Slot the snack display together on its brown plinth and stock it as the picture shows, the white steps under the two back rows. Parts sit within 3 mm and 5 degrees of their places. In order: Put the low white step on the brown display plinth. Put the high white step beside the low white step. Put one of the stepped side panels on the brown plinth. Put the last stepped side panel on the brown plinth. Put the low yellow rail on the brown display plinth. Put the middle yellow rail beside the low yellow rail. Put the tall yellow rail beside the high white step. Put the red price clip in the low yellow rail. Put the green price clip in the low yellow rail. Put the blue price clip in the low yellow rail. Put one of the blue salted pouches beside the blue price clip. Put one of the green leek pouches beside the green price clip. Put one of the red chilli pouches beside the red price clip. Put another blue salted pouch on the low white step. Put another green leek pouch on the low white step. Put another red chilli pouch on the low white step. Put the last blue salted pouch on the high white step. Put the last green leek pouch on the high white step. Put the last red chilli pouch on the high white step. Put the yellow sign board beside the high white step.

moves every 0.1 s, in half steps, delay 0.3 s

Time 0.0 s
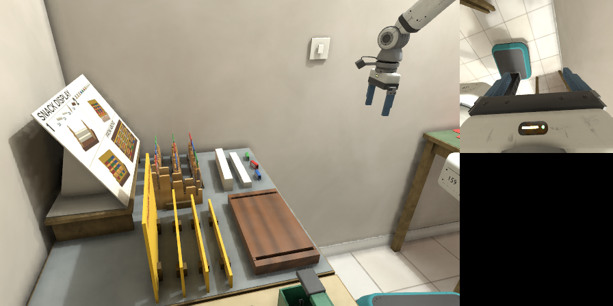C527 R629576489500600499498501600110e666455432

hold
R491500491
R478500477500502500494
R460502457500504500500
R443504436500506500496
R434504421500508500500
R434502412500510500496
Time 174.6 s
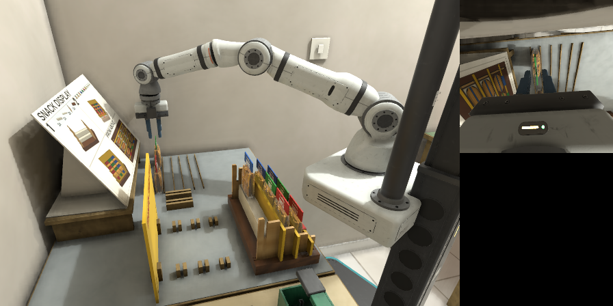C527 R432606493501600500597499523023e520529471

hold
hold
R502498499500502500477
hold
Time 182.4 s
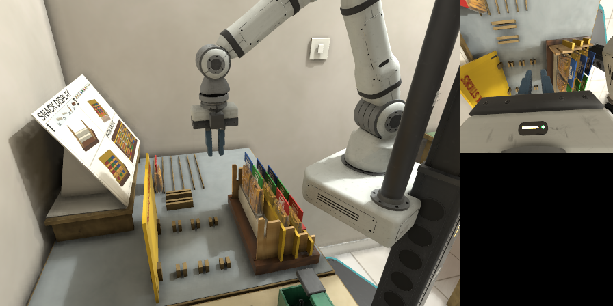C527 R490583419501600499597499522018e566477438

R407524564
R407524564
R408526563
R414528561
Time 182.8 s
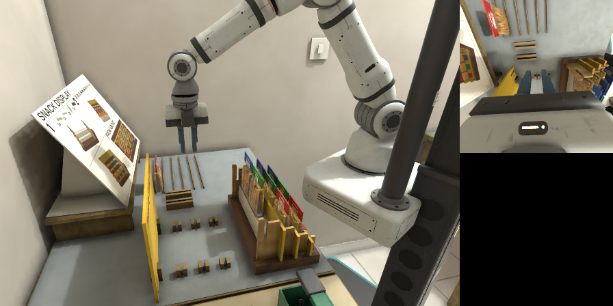C527 R468588434501600499597499523021e547488443

R420530556501500502505
R439526540
R463522524
R484512512500500500497
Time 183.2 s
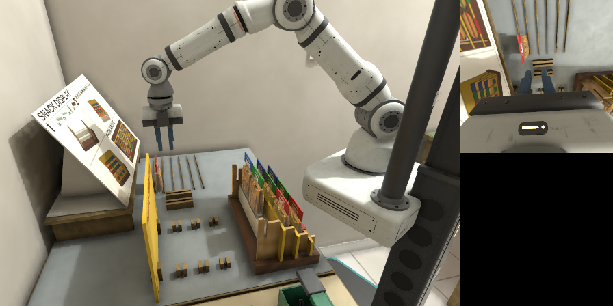C527 R449594447501600499597499523021e533502448

R495504504
hold
hold
hold
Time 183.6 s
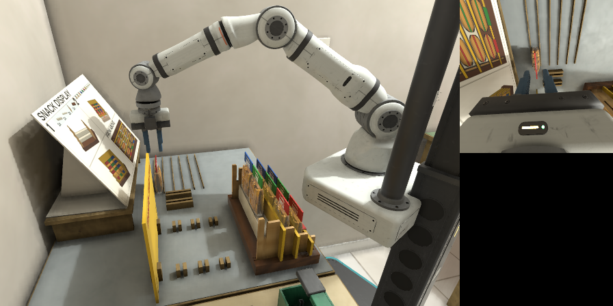C527 R442597452501600499597499523023e529508450

hold
R500518500
R500536500501502502500
R500548500
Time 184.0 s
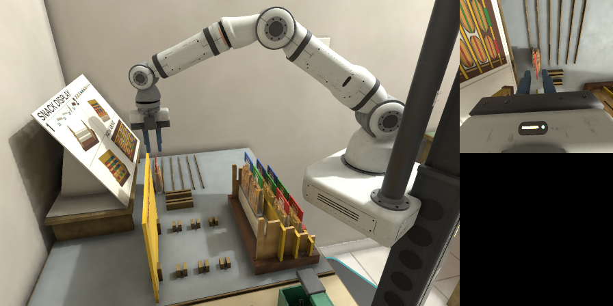C527 R442597452501600499597499523023e529508450

R500546500
R500540500
R500534500
R500518500
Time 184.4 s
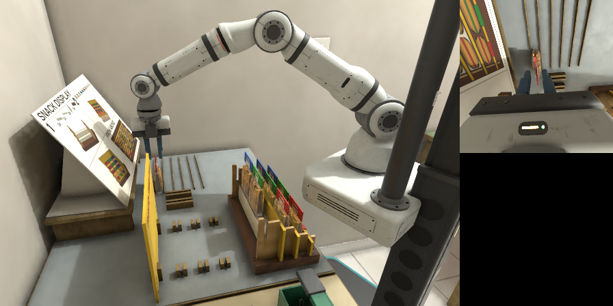C527 R442606452500600500597500522023e527511450

hold
hold
R500500500500500500477
hold
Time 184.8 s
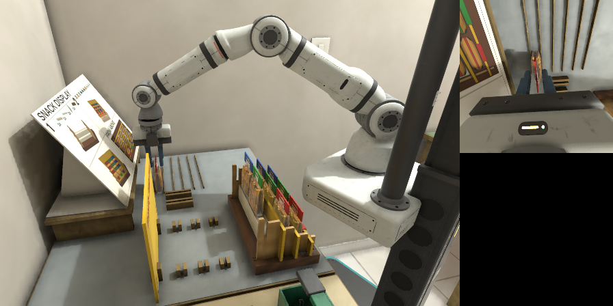C527 R442610452500600500597500522023e526512450

hold
hold
hold
hold
hold
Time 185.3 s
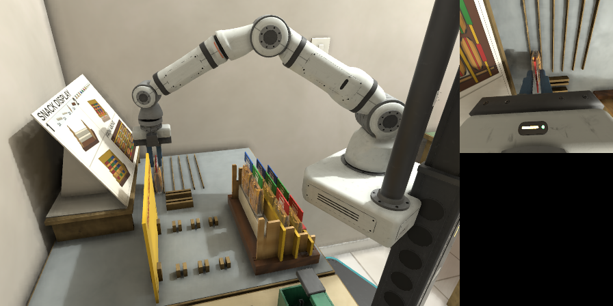C527 R442611452500600500597500522005e526513450

hold
R504480498
R509462491
R526442476
R544436462
